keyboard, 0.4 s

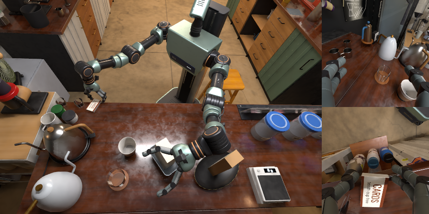R -359 833 573, 2 99 -10, 99 -4 -15, 64, tips 0 -41 145, 12 40 147, -12 41 147. L 10 562 92, -84 41 -35, -42 -9 90, 117, tips 0 68 145, 12 -66 147, -12 -66 147. Camera 847, 5 84 53, 100 -6 0

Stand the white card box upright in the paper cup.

R> x18 thumb 0 3 0 index 0 -10 0 middle 0 -1 -1 L> x1
